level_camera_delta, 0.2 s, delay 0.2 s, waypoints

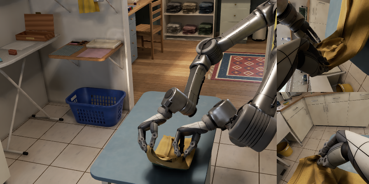R -4 751 1066, -7 73 -68, -95 16 27, 0, tips 16 39 136, 26 54 135, 10 57 137, -11 52 131. L 125 749 1010, -39 73 -56, 84 2 -55, 0, tips 17 -43 135, 26 -56 136, 8 -56 135, -11 -51 132. Base. Camera 1703, -2 42 91, 100 5 0

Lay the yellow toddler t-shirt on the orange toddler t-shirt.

R509478529486500505499t506544477i494481490m495483491r500500500 L510477531485499505500t505461479i493524488m498511494r500500500 B500500500
